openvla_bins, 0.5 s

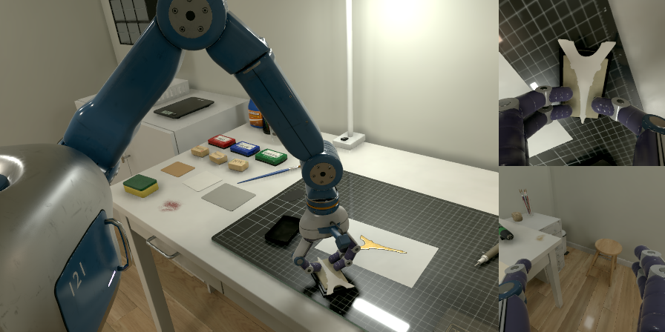R 221 335 147, 93 29 -22, -33 37 -87, 126, tips 0 -75 146, 12 74 147, -12 74 147. L 154 204 797, 13 88 45, -96 23 -17, 20, tips 0 19 129, 12 -18 131, -12 -18 131. Camera 579, -12 -89 -45

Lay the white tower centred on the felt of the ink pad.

128 128 128 128 128 128 255 128 128 128 128 128 128 128 128 128 125 109 119 128 128 128 55 128 134 129 128 123 128 128 123 128
